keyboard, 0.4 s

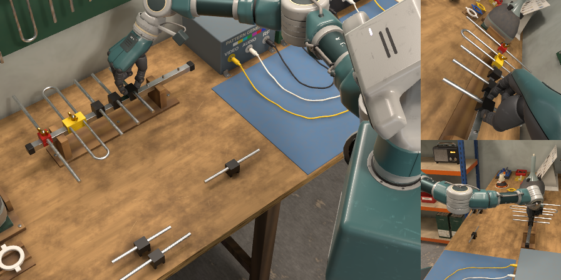R -190 993 1027, -4 100 -1, -81 -4 -59, 8, tips 15 31 124, 16 63 125, 6 45 62, -10 43 56, -22 42 51. Base. Camera 1086, 0 76 65, 100 0 0

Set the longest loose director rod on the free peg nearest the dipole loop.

> a1 r1 x1 thumb -2 -15 4 index -1 14 5
